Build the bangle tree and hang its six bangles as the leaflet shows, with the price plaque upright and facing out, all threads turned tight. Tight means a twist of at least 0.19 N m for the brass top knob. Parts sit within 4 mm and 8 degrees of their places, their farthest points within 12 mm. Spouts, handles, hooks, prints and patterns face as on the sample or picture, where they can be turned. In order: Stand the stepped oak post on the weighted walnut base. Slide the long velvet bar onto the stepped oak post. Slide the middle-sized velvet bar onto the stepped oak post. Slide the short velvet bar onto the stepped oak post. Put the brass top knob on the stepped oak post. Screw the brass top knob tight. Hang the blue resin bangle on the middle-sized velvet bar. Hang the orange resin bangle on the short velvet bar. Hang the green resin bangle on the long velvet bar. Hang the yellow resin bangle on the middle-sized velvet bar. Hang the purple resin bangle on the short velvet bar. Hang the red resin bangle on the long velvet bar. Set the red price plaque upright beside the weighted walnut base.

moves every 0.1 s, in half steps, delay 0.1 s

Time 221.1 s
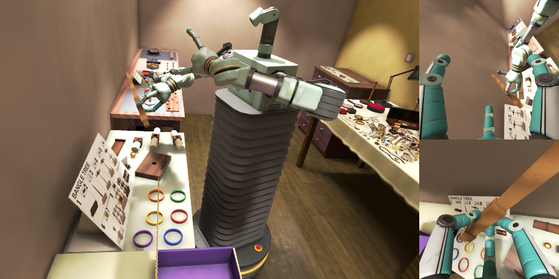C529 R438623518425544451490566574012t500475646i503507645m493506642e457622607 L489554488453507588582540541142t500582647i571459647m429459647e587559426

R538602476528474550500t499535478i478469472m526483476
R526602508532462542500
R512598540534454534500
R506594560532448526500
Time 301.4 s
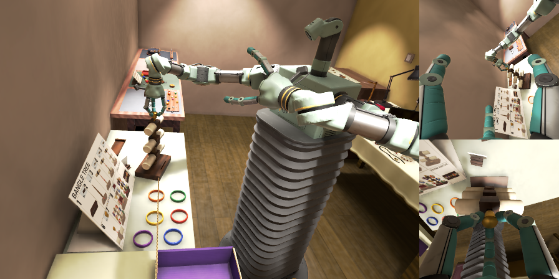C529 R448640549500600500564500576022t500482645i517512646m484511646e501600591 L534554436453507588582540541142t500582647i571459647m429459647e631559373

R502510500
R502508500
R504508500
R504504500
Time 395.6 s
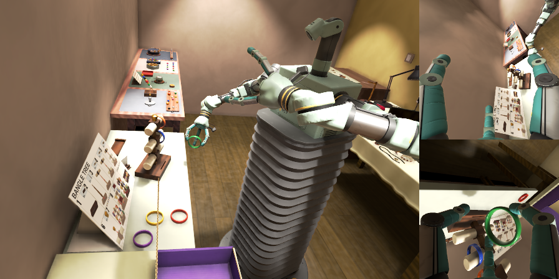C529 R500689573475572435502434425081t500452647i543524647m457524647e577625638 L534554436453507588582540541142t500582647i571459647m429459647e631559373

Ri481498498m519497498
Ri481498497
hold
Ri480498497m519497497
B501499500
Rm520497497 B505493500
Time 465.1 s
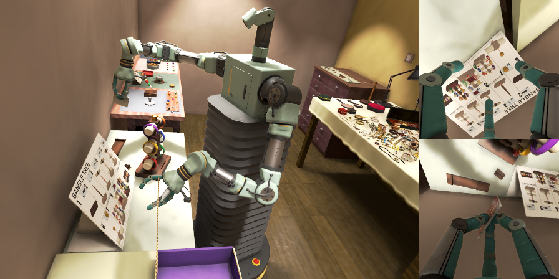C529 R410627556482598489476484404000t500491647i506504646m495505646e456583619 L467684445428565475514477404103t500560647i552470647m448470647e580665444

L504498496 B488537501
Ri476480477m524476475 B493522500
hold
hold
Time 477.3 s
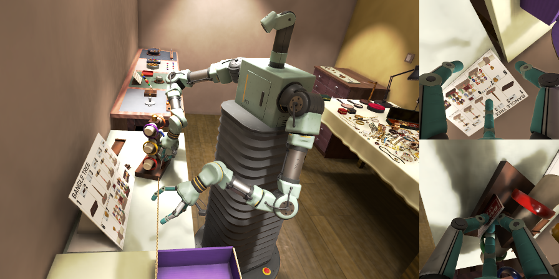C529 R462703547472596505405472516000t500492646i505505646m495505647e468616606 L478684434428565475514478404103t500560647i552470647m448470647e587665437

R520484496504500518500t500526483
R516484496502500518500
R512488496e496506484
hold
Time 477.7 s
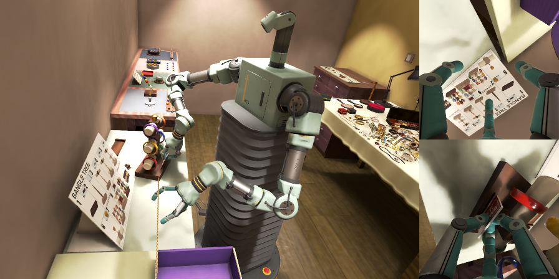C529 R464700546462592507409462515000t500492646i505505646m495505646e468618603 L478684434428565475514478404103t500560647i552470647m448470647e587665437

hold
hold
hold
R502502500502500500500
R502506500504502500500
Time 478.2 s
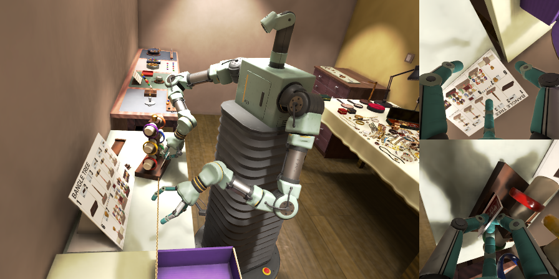C529 R465699546460591507410459515000t500492646i505505646m495505646e467618602 L478684434428565475514478404103t500560647i552470647m448470647e587665436

R502510500
R502510500504502500500
R502510502504502500500
R502510502
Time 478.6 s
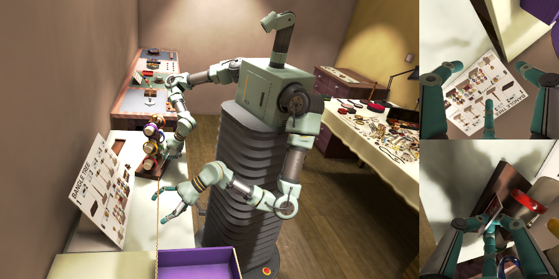C529 R465701546460591509410459515000t500492646i505505646m495505646e467619601 L478684434428565475514478404103t500560647i552470647m448470647e587665437

R502508502
R502508500
R502508500
R502508500
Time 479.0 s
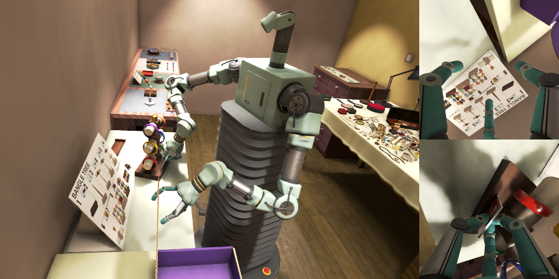C529 R465703546460591511410459515000t500492646i505505646m495505646e468620600 L478684434428565475514478404103t500560647i552470647m448470647e587665437

hold
hold
R498498500500500498500
R492498500500500494500
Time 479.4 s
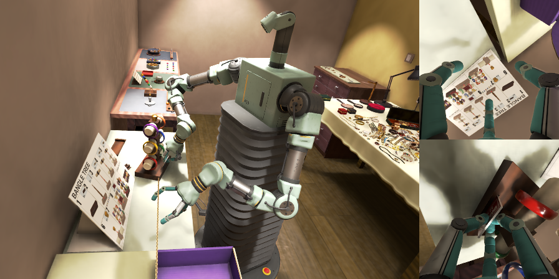C529 R465704546460591511410459515000t500492646i505505646m495505646e468621600 L478684434428565475514478404103t500560647i552470647m448470647e587665437

R488498502498500492500
R486498502498500490500
R486500502498500492500
R486502502498500492500
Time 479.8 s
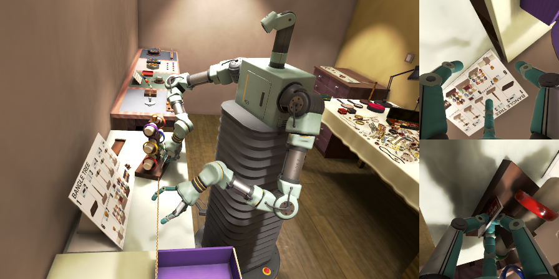C529 R463705546464593510408463515000t500491646i505505646m495505646e468619601 L478684434428565475514478404103t500560647i552470647m448470647e587665437

R490504502
R492504502500500498500
R496504502
hold
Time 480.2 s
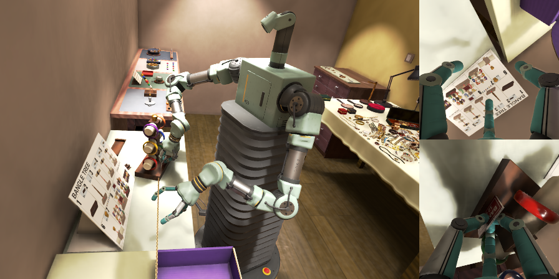C529 R462706547468594509407467516000t500492646i505505646m495505647e467618602 L478684434428565475514478404103t500560647i552470647m448470647e587665436

hold
R498498502
Ri472481474m529480472
Rt500518489i480486483m521485482
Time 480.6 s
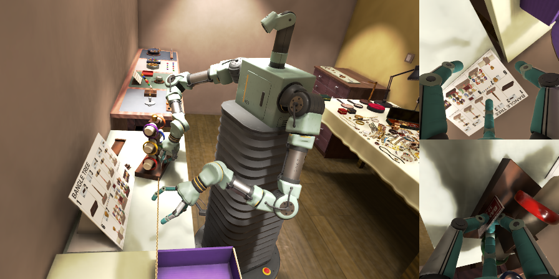C529 R462706547469594510407467516000t500492646i505506646m495505647e467618602 L478684434428565475514478404103t500560647i552470647m448470647e587665436

Rt500502497i497496495m503496494
Rt500490500i510503500m489504499
Rt500488501i512504501m487504500
R502496500t500488501i513505501m486505501
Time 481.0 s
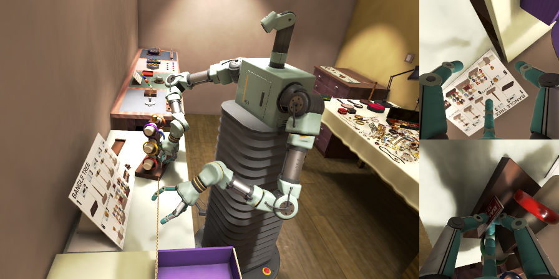C529 R461706547468594510407467516012t500484646i512507645m489507645e467618602 L478684434428565475514478404103t500560647i552470647m448470647e587665436

R504496500500500500500t500494501i508503501m492503501
Rt500499500i502501500m498501500
Rm501500500
Rt500502500
R502494500
R504482500
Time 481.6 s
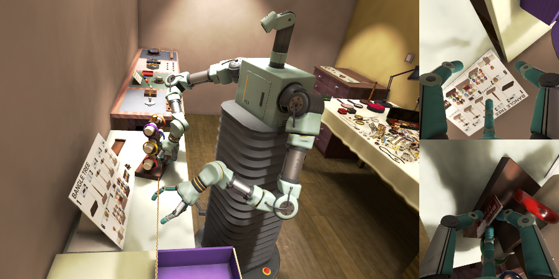C529 R461706547468594510407467516025t500479647i518510646m482510646e467618602 L478684434428565475514478404103t500560647i552470647m448470647e587665437

R510466498
R526458496
R542456492
R560458490502498498500
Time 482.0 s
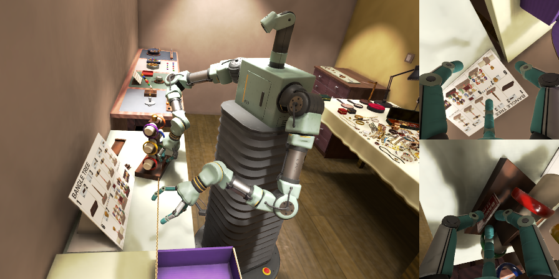C529 R462702546468594510407467516024t500480647i518510646m483510646e467617603 L478684434428565475514478404103t500560647i552470647m448470647e587665437

R570458489506494494500e486492470
R570454495514482484500e480480466
R562450502522470472500e476466468
R546448514524460464500e478452484
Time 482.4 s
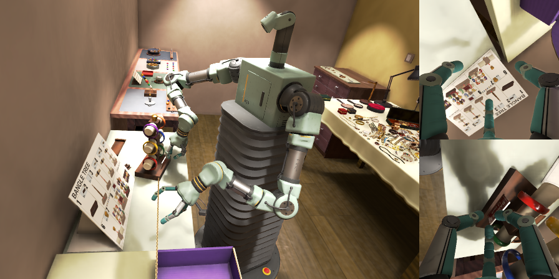C529 R474694545473595512404472508024t500480647i518510646m483510646e464613598 L478684434428565475514478404103t500560647i552470647m448470647e587665437

R534448520524454460500e482450498
R524448526520452458500
R520450530518450458500
R516456532514448458500
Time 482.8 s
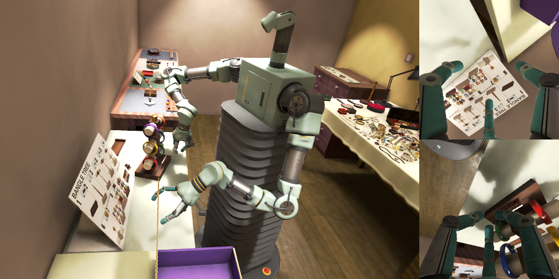C529 R480686548489597520402492483024t500480647i518510646m483510646e462607598 L478684434428565475514478404103t500560647i552470647m448470647e587665437

R512460532510446458500
R510464532506446460500
R508466532502446460500
R508470532498444462500
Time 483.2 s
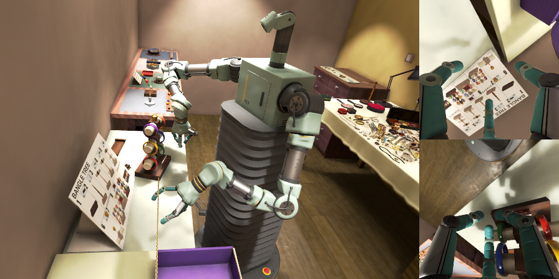C529 R483679555508596526416520450024t500480647i518510646m483510646e462600605 L478684434428565475514478404103t500560647i552470647m448470647e587665437

R506474532496444462500
R506476532494442462500
R506480532494442464500
R506482532490442464500
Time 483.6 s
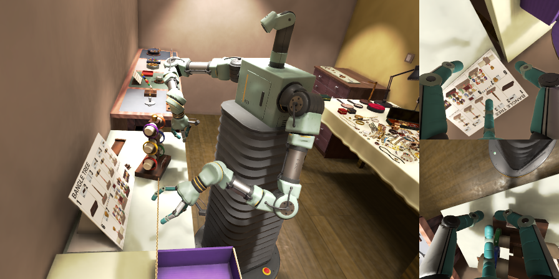C529 R484675560519594528439533428024t500480647i518510646m483510646e464598609 L478684434428565475514478404103t500560647i552470647m448470647e587665437

R506484530488442466500
R506488530486442468500
R506490530486442468500
R506492528484442470500
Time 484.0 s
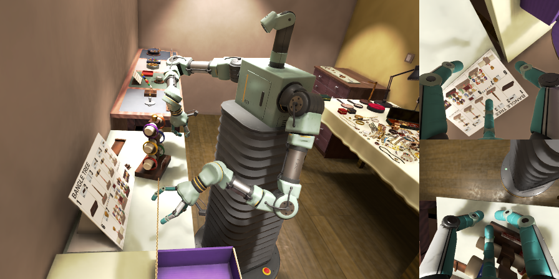C529 R485672565528591530475537411024t500480647i518510646m483510646e467597614 L478684434428565475514478404103t500560647i552470647m448470647e587665436

R506494528484440470500
R508496528482440472500
R508498528482440472500
R508500526482440472500
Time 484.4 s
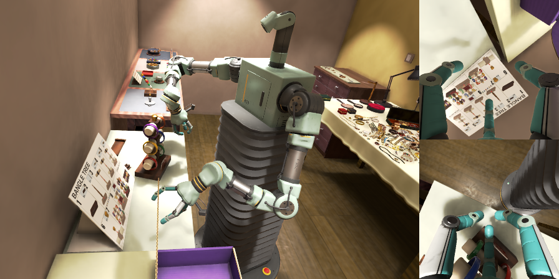C529 R486671570534588532514529405024t500480647i518510646m483510646e469598618 L478684434428565475514478404103t500560647i552470647m448470647e587665436

R508502526482440472500
R506504524482440474500
R508504524482444476500
R506502516488460484500
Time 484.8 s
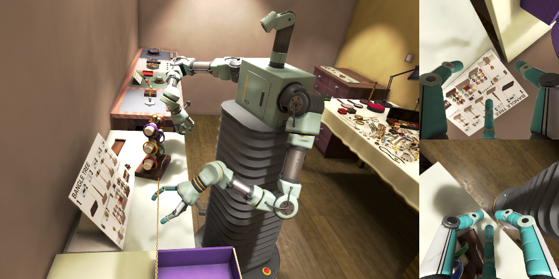C529 R487672575536586535550513415024t500480647i518510646m483510646e471600621 L478684434428565475514478404103t500560647i552470647m448470647e587665436

hold
hold
hold
R502498498500500500500
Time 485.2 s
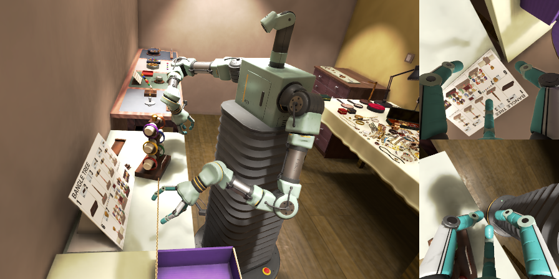C529 R487673577536586537565505424024t500480647i518510646m483510646e472600622 L478684434428565475514478404103t500560647i552470647m448470647e587665437

hold
hold
R506502508494480492500
R508506514488460484500e508516506
R510508520482444478500
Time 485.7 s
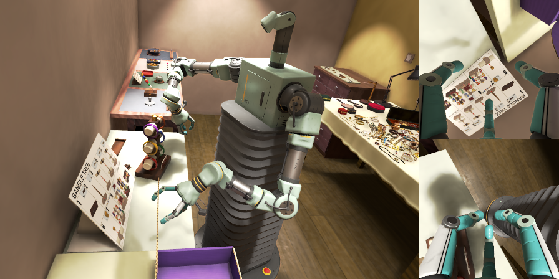C529 R487673578536585537569502428024t500480647i518510646m483510646e472601622 L478684434428565475514478404103t500560647i552470647m448470647e587665437

R510510522482440476500
R510512522482438478500
R510516522484438478500
R508516520484438478500
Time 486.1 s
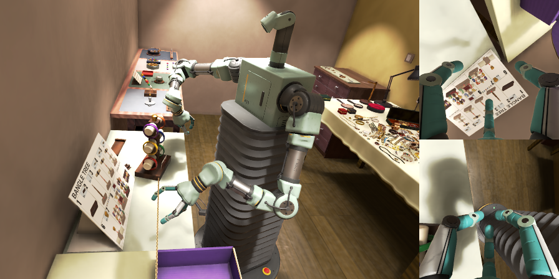C529 R488675582534585541589484458024t500480647i518510646m483510646e474604624 L478684434428565475514478404103t500560647i552470647m448470647e587665437

R510518518484438478500
R510518518486438478500
R512520518486436480500
R512520518488436480500
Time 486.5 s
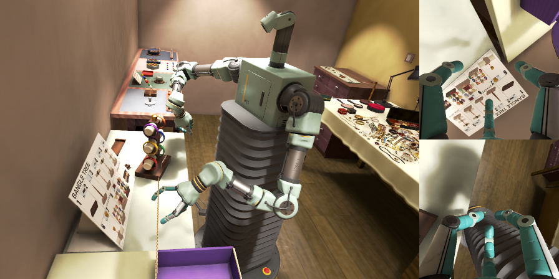C529 R489679585530584545595469495024t500480647i518510646m483510646e476607625 L478684434428565475514478404103t500560647i552470647m448470647e587665437

R512522518488436480500
R512522518490436480500
R512524516492436480500
R514526516494436480500
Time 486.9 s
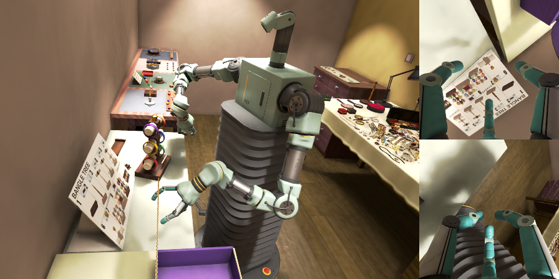C529 R491684589520584550583458537024t500480647i518510646m483510646e478611626 L478684434428565475514478404103t500560647i552470647m448470647e587665437

R514526516494436482500
R514526514496436482500
R514528514496434482500
R514530514500434482500e518536500
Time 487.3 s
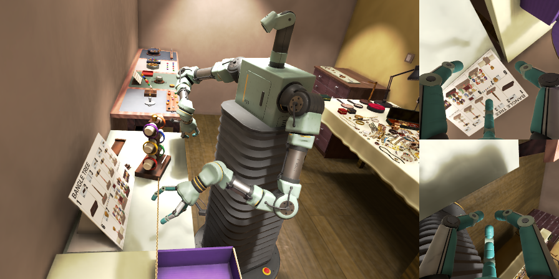C529 R492689592510584554557451566024t500480647i518510646m483510646e480616626 L478684434428565475514478404103t500560647i552470647m448470647e587665436

R516530516500434482500
R516530514502434484500
R516532512504434484500
R516532512506434486500
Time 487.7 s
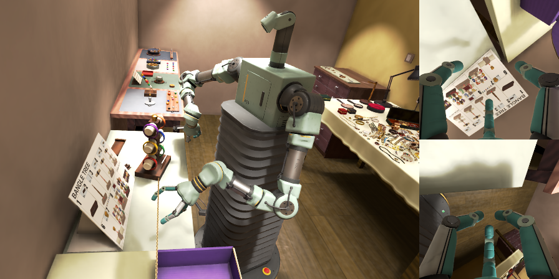C529 R494694594499583556527447580024t500480647i518510646m483510646e483620626 L478684434428565475514478404103t500560647i552470647m448470647e587665436

R516532512508436486500
R516532512510436486500
R516534512512436488500
R516536512514434488500
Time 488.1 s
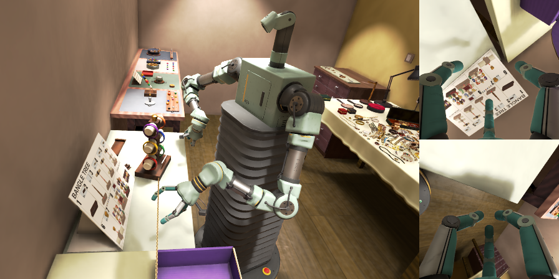C529 R496701597482581556485441580024t500480647i518510646m483510646e488628626 L478684434428565475514478404103t500560647i552470647m448470647e587665436

R516536514516434490500
R518536512518436490500
R518534512520436492500
R518534512522438492500
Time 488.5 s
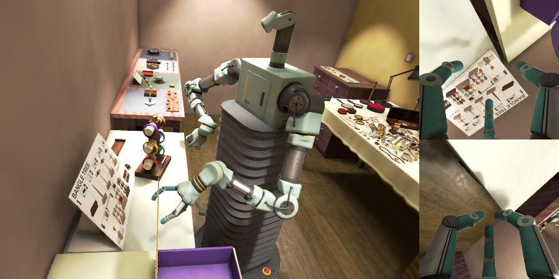C529 R498707599465576554454436561024t500480647i518510646m483510646e492634625 L478684434428565475514478404103t500560647i552470647m448470647e587665436

R516532512524438492500
R516530512526438494500
R516528510526440496500
R516524510526448498500
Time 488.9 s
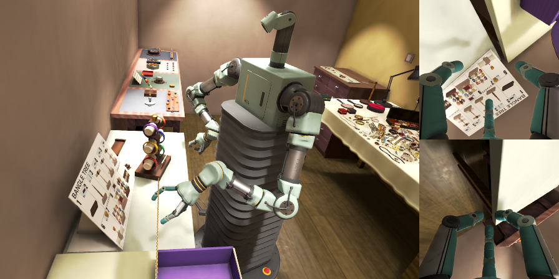C529 R500712601451571550435431534024t500480647i518510646m483510646e494637623 L478684434428565475514478404103t500560647i552470647m448470647e587665436

R512518510522456500500
R508510508518468500500
R506504506512476500500
R506500502508486500500
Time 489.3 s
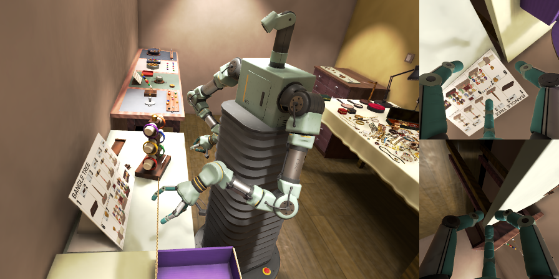C529 R501715602439565545430429507024t500480647i518510646m483510646e497642621 L478684434428565475514478404103t500560647i552470647m448470647e587665436

hold
hold
hold
L496490518506506500500
L488480542516512500500
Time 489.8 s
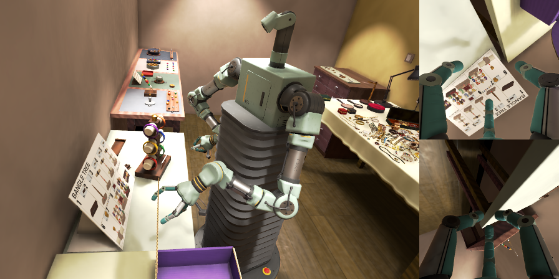C529 R501716603437564544430429502024t500480647i518510646m483510646e498643621 L478684434428565475514478404103t500560647i552470647m448470647e587665436

L477466574526522498500
L471454596536530496500
L465444616542538494500
L463438626546542494500
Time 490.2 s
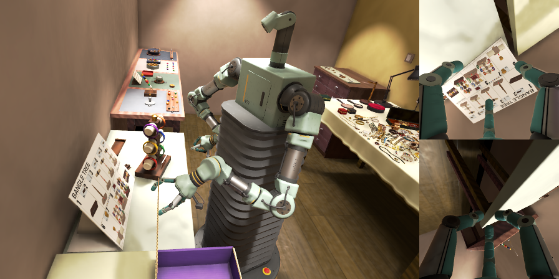C529 R501716602437564544430429502024t500480647i518510646m483510646e498643621 L474680445427568491503490401103t500560647i552470647m448470647e582664436

L459434632544544492500e414474495
L459434632544544492500e406470503
L457432632540544490500e398466509
L455432634538544488500e394460515
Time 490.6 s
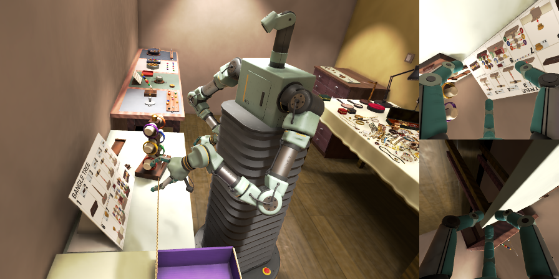C529 R501716602437564544430429502024t500480647i518510646m483510646e498643621 L467670468432568527479517404103t500560647i552470647m448470647e568660435

L453434634534542486500e386454527
L451436634532542484500e384448541
L447442634528538482500e384442555
L445448634524536482500e386440567
